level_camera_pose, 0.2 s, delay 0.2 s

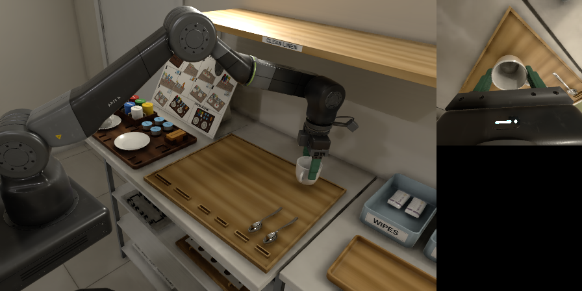R 282 519 747, 0 100 0, -2 0 -100, 71. Base. Camera 1459, 2 52 85, 100 -4 0
R570630437500600500498500400071 B500500500

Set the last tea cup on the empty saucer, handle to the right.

R546628446500600500521500402061
